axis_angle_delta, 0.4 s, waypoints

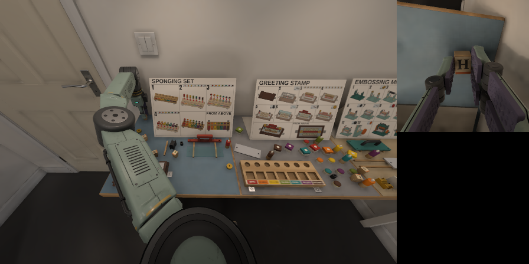R 870 327 42, 7 5 -100, 99 12 8, 19. Base. Head 0 46. Camera 237 0 539, 70 0 -72, 0 -100 0

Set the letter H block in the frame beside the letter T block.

position: -1.4 -0.5 6.7; rotation: 0.01 0.17 -0.99 1.0; gripper: 1.4
base: 0.0 0.0 0.0
